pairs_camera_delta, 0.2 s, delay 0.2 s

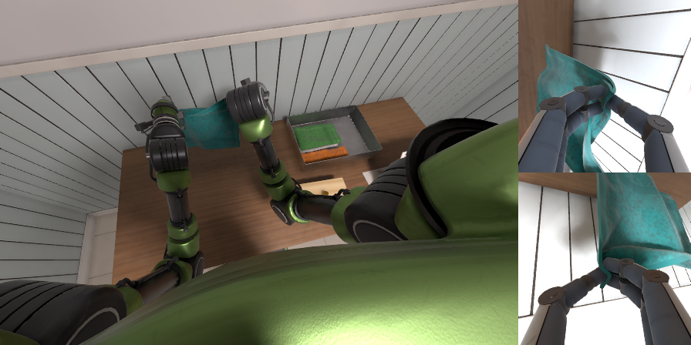R -81 -243 623, -50 -23 83, -79 52 -33, 0, tips 0 -5 141, 12 7 144, -12 7 145. L -269 -190 599, -23 -39 89, -19 -88 -43, 0, tips 0 10 143, 12 -8 144, -12 -7 144. Base. Camera 860, 0 -43 -90

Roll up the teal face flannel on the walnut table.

R: position x=+0 y=-2 z=+2 thumb thumb_x=+0 thumb_y=+12 thumb_z=-6 index index_x=+0 index_y=-9 index_z=-4 middle middle_x=+0 middle_y=-11 middle_z=-4 | L: position x=+0 y=-2 z=+2 grip=-1 thumb thumb_x=+0 thumb_y=-15 thumb_z=-8 index index_x=+0 index_y=+10 index_z=-4 middle middle_x=+0 middle_y=+10 middle_z=-4 | base forward=-10 left=+2 turn_left=-0.1
